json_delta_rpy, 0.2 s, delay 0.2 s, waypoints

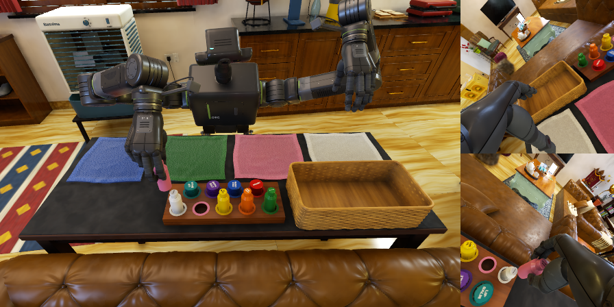R 661 -145 183, 0 -1 -100, 100 -1 0, 24, tips 15 26 124, 24 65 125, 6 66 125, -10 43 56, -22 42 51. L 457 342 258, 0 0 -100, -100 1 0, 96, tips 15 12 123, 21 -106 124, 4 -106 125, -13 -107 122, -28 -104 102. Base. Camera 1077 21 572, -77 0 -64, 1 100 -2

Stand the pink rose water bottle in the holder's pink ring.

{"right": {"position": {"x": -2.3, "y": 79.5, "z": -28.0}, "rotation": {"roll": 0.4, "pitch": -0.3, "yaw": -0.3}, "grip": 0.10, "thumb": {"thumb_x": 1.6, "thumb_y": 14.6, "thumb_z": -3.9}, "index": {"index_x": -1.3, "index_y": -8.0, "index_z": -2.1}, "middle": {"middle_x": -0.2, "middle_y": -7.0, "middle_z": -2.3}, "ring": {"ring_x": 0.1, "ring_y": -0.7, "ring_z": 0.5}, "little": {"little_x": 0.4, "little_y": -0.1, "little_z": 0.5}}, "left": {"position": {"x": -0.5, "y": -0.2, "z": 0.5}, "rotation": {"roll": 0.1, "pitch": -0.2, "yaw": 0.4}}, "base": {"forward": 0.2, "left": 0.2, "turn_left": 0.0}}
